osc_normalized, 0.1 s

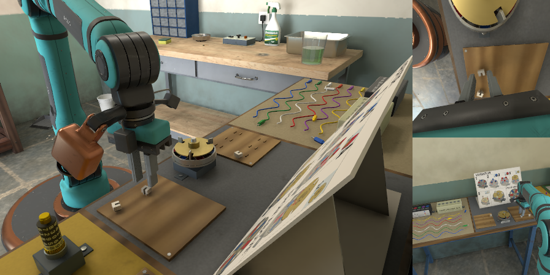R 637 -219 44, 0 0 -100, 100 6 0, 26. Camera 1003 -559 371, -49 75 -45, 85 53 -3

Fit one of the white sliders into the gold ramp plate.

[0.001, -0.001, -0.027, 0.000, 0.000, 0.000, 0.53]
